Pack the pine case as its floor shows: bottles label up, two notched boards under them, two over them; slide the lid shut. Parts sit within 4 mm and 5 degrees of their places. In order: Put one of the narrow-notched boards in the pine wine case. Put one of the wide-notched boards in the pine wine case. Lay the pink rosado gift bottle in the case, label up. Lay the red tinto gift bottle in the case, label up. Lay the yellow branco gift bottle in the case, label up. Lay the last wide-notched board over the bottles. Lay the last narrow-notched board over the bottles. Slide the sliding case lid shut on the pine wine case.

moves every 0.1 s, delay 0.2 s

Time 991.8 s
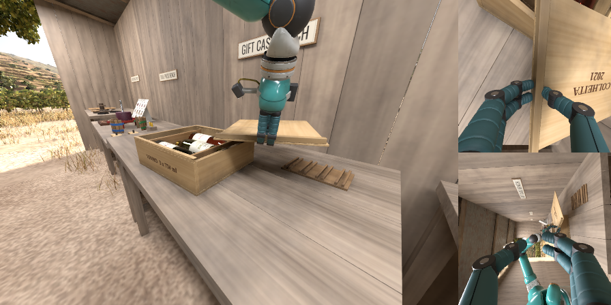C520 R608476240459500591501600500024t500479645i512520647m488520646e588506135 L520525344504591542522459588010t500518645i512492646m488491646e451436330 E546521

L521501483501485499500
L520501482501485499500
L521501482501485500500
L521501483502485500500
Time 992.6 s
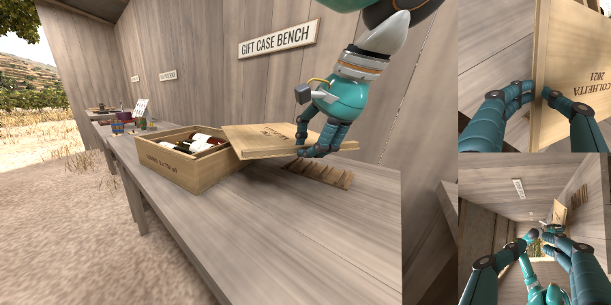C520 R609476240460500591501600500024t500479645i512520647m488520646e588506135 L538527329485591538481459589010t500518645i512492646m488491646e479440322 E546521

L521502482501485500500e527510483
L521500483502485499500e525509481
L520502483501485500500e525509478
L521501483501485500500t500468481e525510477
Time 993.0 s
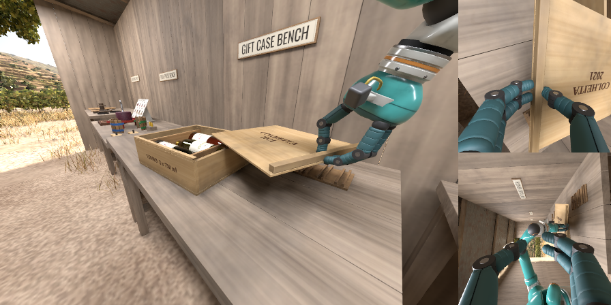C520 R609476240460500591501600500024t500479645i512520647m488520646e588506135 L547527321477592533460460582010t500518645i512492646m488491646e491444315 E546521

L521502483501485501500e524513478
L520503483501486501500e522515479
L518501485501487500500e519515480
L513499489501490500500e513511483
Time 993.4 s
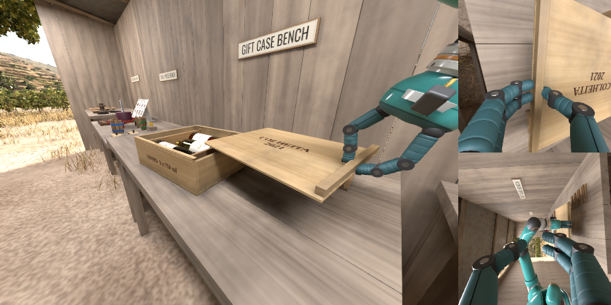C520 R609476240460500591501600500024t500479645i512520647m488520646e588506135 L556529314470592526442460571010t500518645i512491646m488491646e502449306 E546521

L508500493501494501500e509509487
L503501496501497501500e505504494
Le502500497
hold
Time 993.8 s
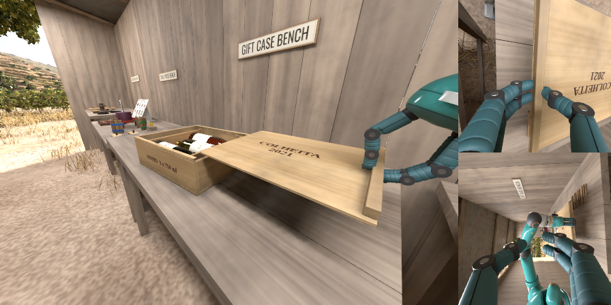C520 R608476240459500591501600500024t500479645i512520647m488520646e588506135 L561529309467592522433461563010t500518645i512492646m488491646e508455299 E546521

L500498500
L500500500
hold
hold
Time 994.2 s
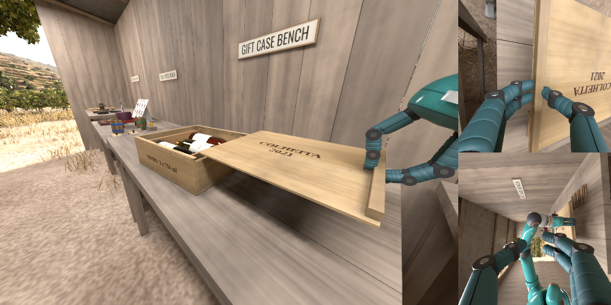C520 R608476240459500591501600500024t500479645i512520647m488520646e588506135 L561529309467592522432461563010t500518645i512491646m488491646e508455299 E546521

hold
L499499500
L499498501
hold
hold
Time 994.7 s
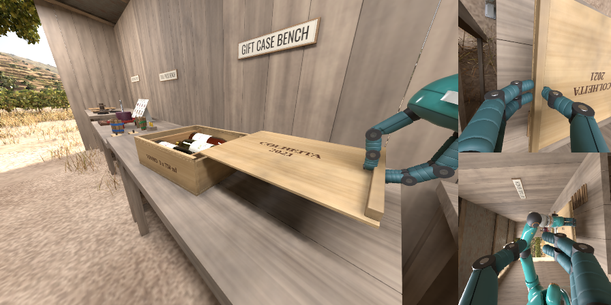C520 R609476240460500591501600500024t500479645i512520647m488520646e588506135 L561529309467592522433461563010t500518645i512492646m488491646e508455299 E546521

hold
L496502502
L493504505
L491505507500500501500
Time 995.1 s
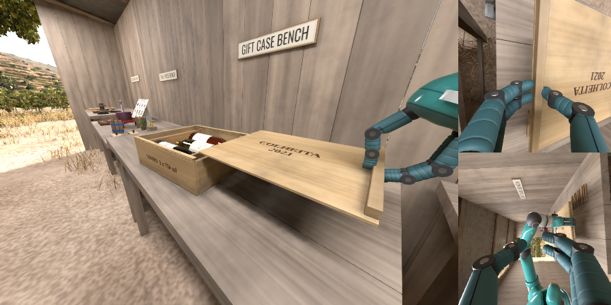C520 R609476240460500591501600500024t500479645i512520647m488520646e588506135 L561529310467592522433461563010t500518645i512492646m488491646e508455299 E546521

L492505507
L495506504499500500500
L498507502499500499500
L500505500499498499500
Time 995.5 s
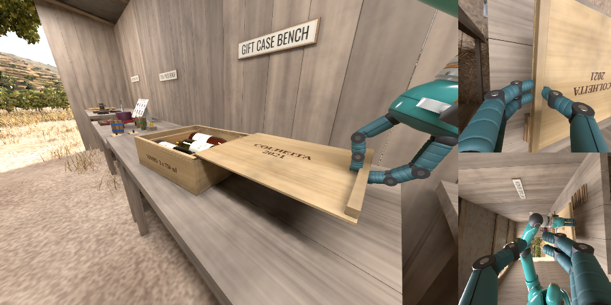C520 R609476240460500591501600500024t500479645i512520647m488520646e588506135 L557532312467592521433462563010t500518645i512491646m488491646e506454303 E546521

L500502500500496501500
L501500500499495502500
L501499500498496502500
L501499501498498503500
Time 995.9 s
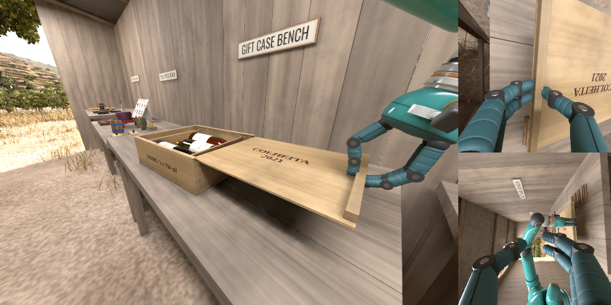C520 R608476240460500591501600500024t500479645i512520647m488520646e588506135 L557534313468593518430464561010t500518645i512492646m488491646e505456304 E546521

L501499503498499503500
L501500506499499502500
L501499508500498501500
L501499508501497501500
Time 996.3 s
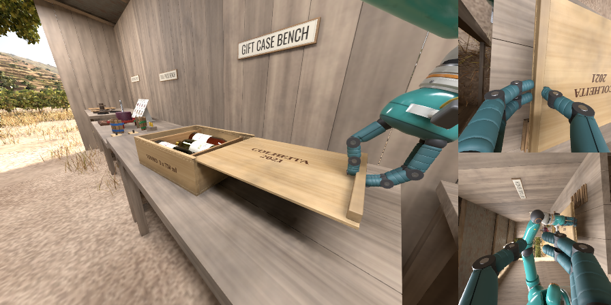C520 R609476240460500591501600500024t500479645i512520647m488520646e587506135 L558534314465593513429465561010t500518645i512492646m488490646e506459303 E546521

L501499508
L501500508501498501500
L501499507
L500499504500499501500
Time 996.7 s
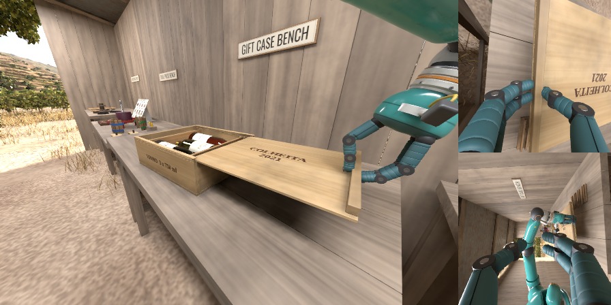C520 R609476240460500591501600500024t500479645i512520647m488520646e588506135 L558534317464593512427464559010t500518645i512491646m488491646e507461303 E546521

hold
hold
hold
L496499502501500501500
L492500505502501501500
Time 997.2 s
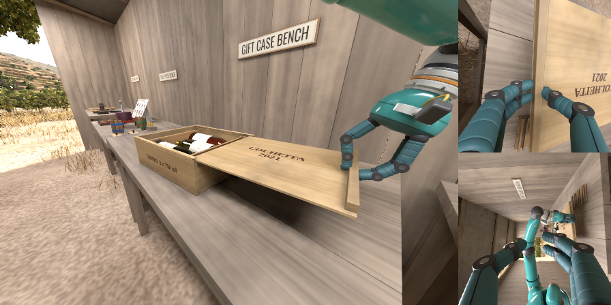C520 R609476240460500591501600500024t500479645i512520647m488520646e588506135 L558534319464593511426465558010t500518645i512491646m488491646e507462302 E546521

L487500510503501500500
L483500513
L478499518502501501500
L475500520
